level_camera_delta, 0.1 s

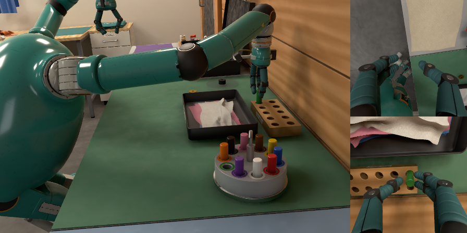R 248 362 982, -1 100 0, -4 0 100, 22, tips 0 -20 145, 12 19 147, -12 19 146. L -303 201 1451, 0 100 1, 99 0 -17, 42, tips 0 30 146, 12 -29 147, -12 -29 146. Base. Camera 433, -3 40 92, 100 7 0

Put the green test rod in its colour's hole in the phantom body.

R500500500500500500495t500504500i500495500m500496500 L500500500500500500501t500500500i500500500 B500500500
